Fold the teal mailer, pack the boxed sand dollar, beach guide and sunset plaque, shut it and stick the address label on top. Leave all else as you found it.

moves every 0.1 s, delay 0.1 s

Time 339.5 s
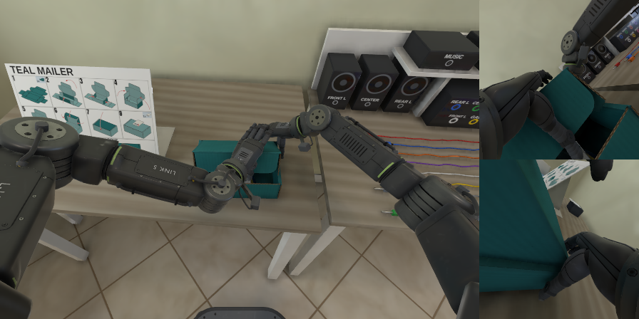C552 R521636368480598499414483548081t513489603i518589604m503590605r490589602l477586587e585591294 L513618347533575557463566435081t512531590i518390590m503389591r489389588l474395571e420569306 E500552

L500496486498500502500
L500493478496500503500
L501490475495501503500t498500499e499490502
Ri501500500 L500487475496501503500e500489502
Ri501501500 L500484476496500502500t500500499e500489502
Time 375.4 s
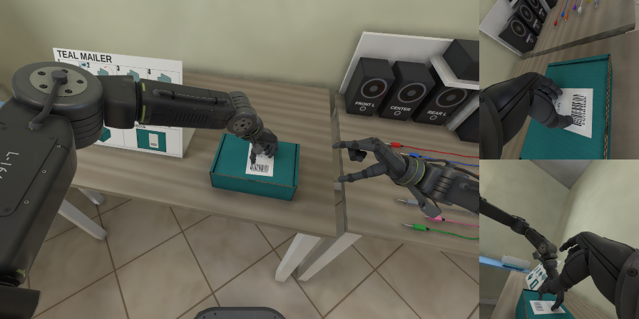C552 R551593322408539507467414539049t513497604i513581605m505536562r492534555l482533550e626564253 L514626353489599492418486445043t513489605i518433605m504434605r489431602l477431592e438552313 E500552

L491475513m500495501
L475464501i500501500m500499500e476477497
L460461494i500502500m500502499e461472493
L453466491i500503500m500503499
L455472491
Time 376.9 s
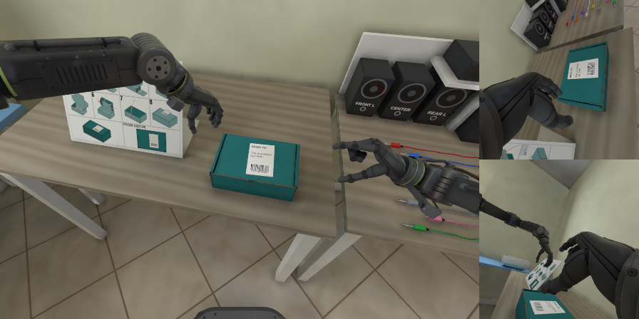C552 R551594322408539507467414539049t513497604i513581605m505536562r492534555l482533550e627564253 L477597353489599492418487445044t513489604i517433605m504432605r489431602l477431592e404538298 E500552

hold
hold
R499499498
R499499497 L498500499
hold
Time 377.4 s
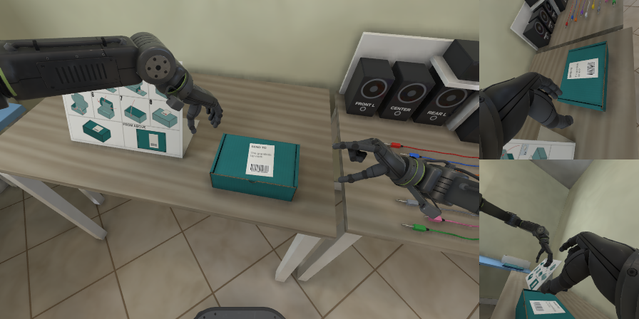C552 R551594322408539507467414539049t513497604i513581605m505536562r492534555l482533550e626564253 L476597352489599492418486445044t513489604i517433605m504432605r489431602l477431592e404538298 E500552

R499499498
hold
hold
R499499499
hold
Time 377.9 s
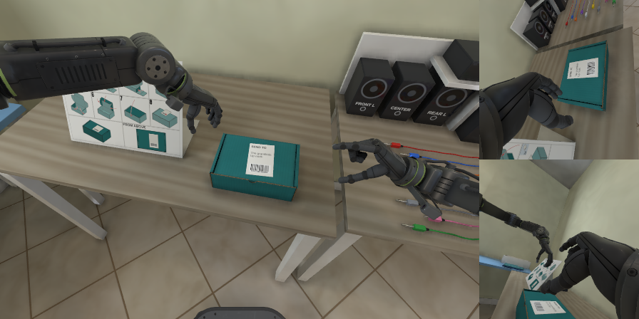C552 R551594322408539507467414539049t513497604i513581605m505536562r492534555l482533550e626564252 L476597353489599492418486445044t513489604i517433605m504432605r489431602l477431592e404538298 E500552

hold
hold
hold
hold
hold
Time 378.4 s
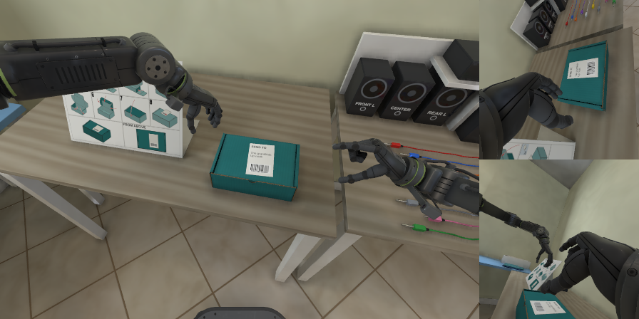C552 R551594322408539507467414539049t513497604i513581605m505536562r492534555l482533550e626563252 L476597353489599492418486445044t513489604i517433605m504432605r489431602l477431592e404538298 E500552

done
